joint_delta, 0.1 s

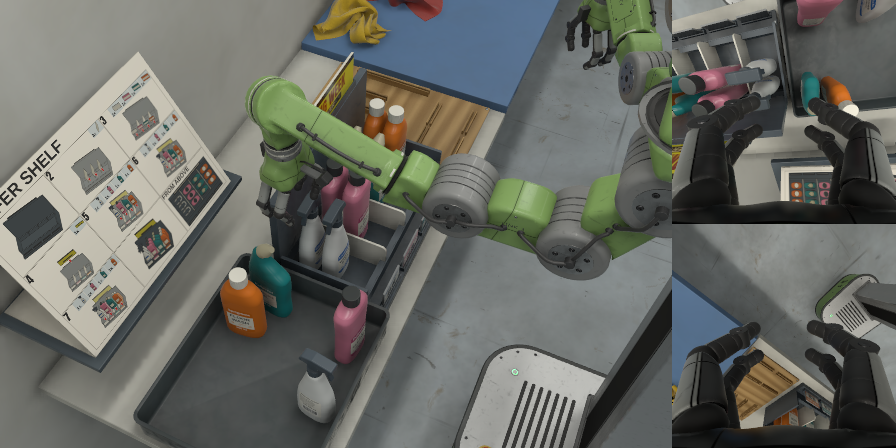R joints 64 -28 80 56 127 139 -71, 250 -538 211, 0 0 -100, -70 71 0, 50, tips 19 -33 146, 18 33 147, -18 33 147, -18 -33 146. L joints 2 26 52 32 128 145 21, 620 190 290, -3 -9 -100, 20 98 -9, 52, tips 18 34 147, 18 -34 146, -18 -34 147, -18 34 147. Torso joints 839. Base. Camera 200 914 1311, 26 -55 -79, -91 -42 0

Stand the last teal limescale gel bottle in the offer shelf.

R500500500500500500500501t500500500i500500500m500500500r500500500 L507551466448526443348501t500500500i500500500m500500500r500500500 B500500500
